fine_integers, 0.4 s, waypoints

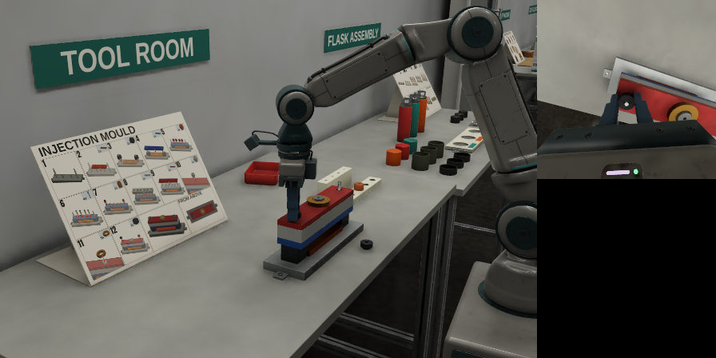R 503 149 126, 0 0 -100, 31 -95 0, 25. Base. Camera 48 1138 566, 44 -84 -32, -89 -46 0
50253,14943,12606,-31011,-5012,79,2496,0,0,0

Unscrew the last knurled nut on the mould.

50224,15015,12705,-25094,-18768,90,1516,16,-1,1
